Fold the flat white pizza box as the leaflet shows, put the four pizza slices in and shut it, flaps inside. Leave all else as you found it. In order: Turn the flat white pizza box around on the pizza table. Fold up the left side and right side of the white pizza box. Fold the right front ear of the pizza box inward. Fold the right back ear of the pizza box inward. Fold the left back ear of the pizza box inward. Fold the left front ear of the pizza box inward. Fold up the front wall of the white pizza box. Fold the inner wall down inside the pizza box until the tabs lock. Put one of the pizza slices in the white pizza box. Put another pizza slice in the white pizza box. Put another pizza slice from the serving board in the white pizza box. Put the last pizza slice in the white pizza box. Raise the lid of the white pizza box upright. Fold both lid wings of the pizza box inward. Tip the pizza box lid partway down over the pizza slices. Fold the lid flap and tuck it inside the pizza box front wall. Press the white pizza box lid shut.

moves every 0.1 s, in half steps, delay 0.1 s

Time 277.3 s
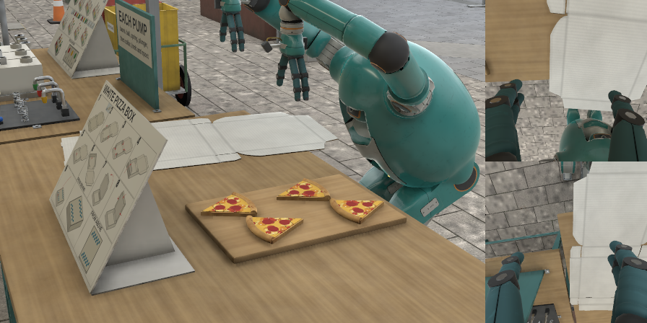C522 R494602752500600501533501406126t500425646i512574647m488574647e514578815 L534618682501600500467500594126t500575645i512426647m488426647e587583635

hold
R500494500 L500494500e492508497
R502478500e504482500 L502480500e479514494
R504462502e508466499 L502464502e474508496
R502452502500500502500e510458497 L502452502e472500501
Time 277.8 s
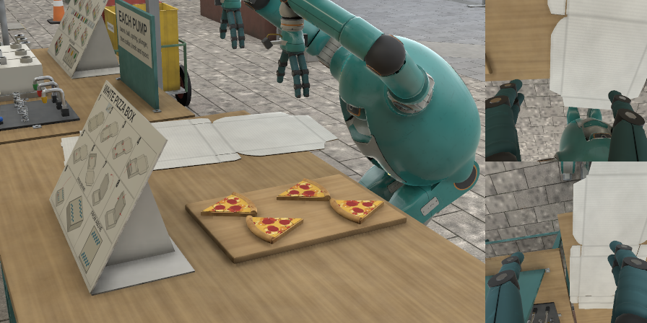C522 R494599752500600501533500406126t500425646i512574647m488574647e515576815 L535615682501600500467500594126t500575645i512426647m488426647e585585635

R500450500e509456493 L500448500e478490504
R500454498e510458495 L500456498e490474505
R500460500e508458497 L500460500e502464504
R498462500e506460497 L498460500e504460504
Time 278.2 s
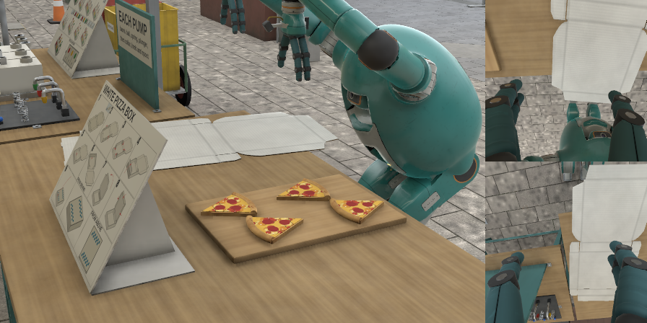C522 R494587752499600501533501406126t500425646i512574647m488574647e518564814 L535603682501600500467500594126t500575645i512426647m488426647e581580636

R498466500e506462499 L498466500e504460504
R498478498500500498500e504468502 L498480500e506468499
hold
R498502500 L498500498
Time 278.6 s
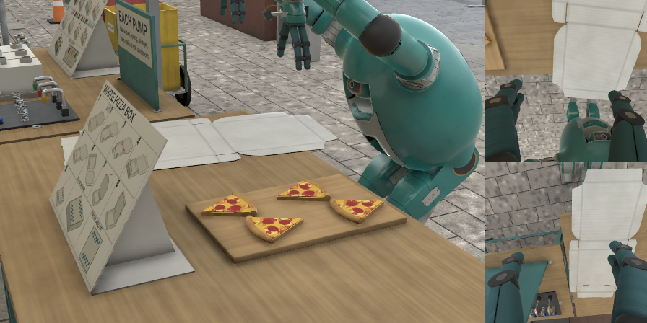C522 R494582752500600501533500406126t500425646i512574647m488574647e518557814 L534598682501600500467500594126t500575645i512426647m488426647e582573636

R498502500
hold
hold
hold
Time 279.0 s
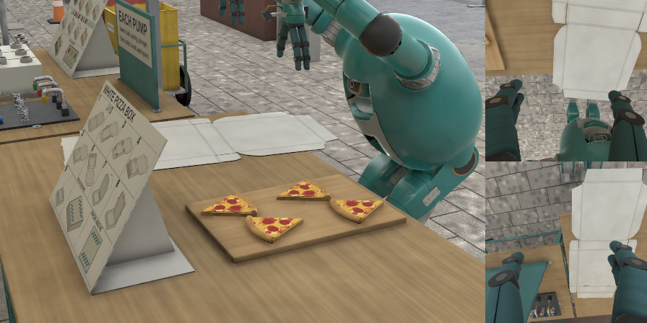C522 R494582752500600501533501406126t500425646i512574647m488574647e518558814 L534598682501600500467500594126t500575645i512426647m488426647e582574636

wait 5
B500501503
B500503514
B501506529
B501508537
